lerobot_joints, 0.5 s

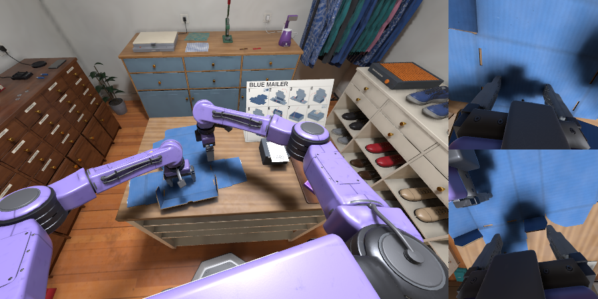R joints 79 20 93 71 -66 -105 -3, 577 -77 959, -1 0 -100, 100 -5 -1, 94. L joints 78 25 80 87 -75 -88 88, 502 64 875, 1 0 -100, -5 -100 0, 90. Torso joints 827. Base. Head -16 52. Camera 120 -20 1537, 59 -17 -79, -27 -96 0
{"right_j1.pos": 79.2, "right_j2.pos": 20.2, "right_j3.pos": 93.4, "right_j4.pos": 71.2, "right_j5.pos": -66.1, "right_j6.pos": -104.7, "right_j7.pos": -3.2, "right_grip.pos": 100, "left_j1.pos": 77.6, "left_j2.pos": 24.6, "left_j3.pos": 79.8, "left_j4.pos": 86.6, "left_j5.pos": -75.1, "left_j6.pos": -88.2, "left_j7.pos": 87.8, "left_grip.pos": 95, "t1.pos": 827.5, "forward.pos": 0.0, "left.pos": 0.0, "turn_left.pos": 0.0, "pan.pos": -15.7, "tilt.pos": 52.0}

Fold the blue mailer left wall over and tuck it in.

{"right_j1.pos": 76.7, "right_j2.pos": 18.8, "right_j3.pos": 92.5, "right_j4.pos": 68.0, "right_j5.pos": -69.6, "right_j6.pos": -100.8, "right_j7.pos": -6.4, "right_grip.pos": 100, "left_j1.pos": 76.7, "left_j2.pos": 24.3, "left_j3.pos": 79.6, "left_j4.pos": 85.6, "left_j5.pos": -75.9, "left_j6.pos": -87.4, "left_j7.pos": 87.0, "left_grip.pos": 96, "t1.pos": 826.9, "forward.pos": -0.1, "left.pos": 0.0, "turn_left.pos": 0.0, "pan.pos": -15.7, "tilt.pos": 52.0}
